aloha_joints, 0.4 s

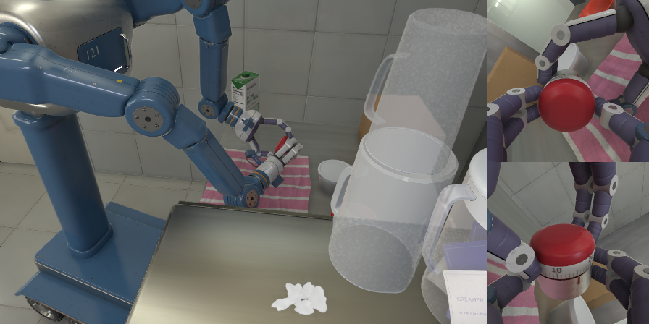R joints 81 -20 51 121 -73 -129, 612 190 94, 26 97 4, 44 -16 88, 56, tips 0 -41 145, 12 32 146, -12 32 146. L joints 115 -16 123 15 72 46, 583 193 104, 90 7 -43, -30 -61 -73, 53, tips 0 35 145, 12 -35 146, -12 -35 146. Torso joints 665. Camera 809 -658 717, -30 73 -61, 92 38 1
[1.999, -0.281, 2.139, 0.269, 1.255, 0.797, 0.42, 0.000, 0.035, 0.145, 0.012, -0.035, 0.146, -0.012, -0.035, 0.146, 1.421, -0.354, 0.896, 2.115, -1.281, -2.256, 0.45, 0.000, -0.041, 0.145, 0.012, 0.032, 0.146, -0.012, 0.032, 0.146, 0.665]

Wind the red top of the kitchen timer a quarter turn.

[1.998, -0.285, 2.140, 0.274, 1.264, 0.795, 0.30, 0.000, 0.000, 0.132, 0.012, -0.006, 0.138, -0.012, -0.007, 0.139, 1.425, -0.353, 0.900, 2.113, -1.280, -2.254, 0.69, 0.000, -0.056, 0.145, 0.012, 0.051, 0.146, -0.012, 0.050, 0.146, 0.665]
